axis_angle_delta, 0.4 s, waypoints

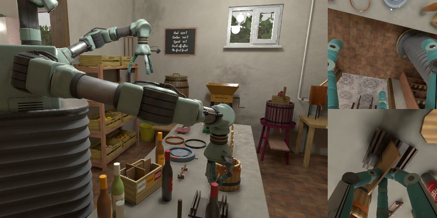R 591 -365 117, 0 -1 -100, -69 72 -1, 2, tips 0 -11 146, 8 5 146, -6 4 147. L 541 285 474, 0 0 -100, 0 -100 0, 142, tips 0 82 147, 71 -41 147, -71 -41 147. Base. Camera 124 -932 536, 40 89 -22, 91 -41 2

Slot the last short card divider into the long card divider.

right position: -0.6 2.0 16.6; rotation: 0.01 0.01 1.00 23.4; gripper: 2.4; thumb: 0.0 2.4 -1.5; index: -2.8 -1.6 -2.3; middle: 2.6 -1.7 -2.3
left position: 0.0 0.0 0.0; rotation: 0.11 -0.99 -0.08 0.1
base: 0.0 0.0 0.0
